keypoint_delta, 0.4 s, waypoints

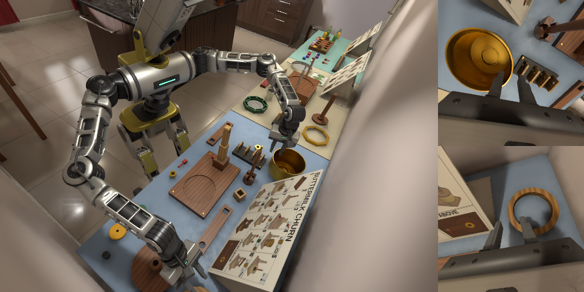R 25 738 109, 53 77 -37, -57 0 -82, 37. L 331 666 593, 0 100 0, -94 0 33, 30. Base. Camera 1581, 9 74 66, 99 -12 0

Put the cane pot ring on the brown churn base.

R528539483500501502501501502 L500500500 B500500500
